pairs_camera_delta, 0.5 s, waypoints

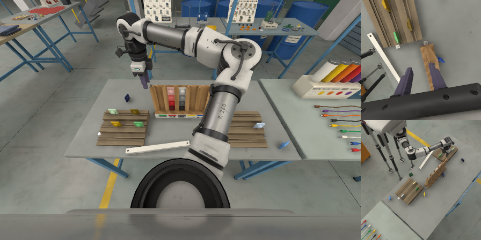R -164 -178 580, 0 58 81, 2 -81 58, 36. Base. Head 0 54. Camera 644, 0 -58 -81

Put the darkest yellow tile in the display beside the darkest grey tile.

position x=-92 y=+55 z=+51 rotation rx=+0.0 ry=-0.1 rz=-0.1 | base forward=+0 left=+0 turn_left=+0.0
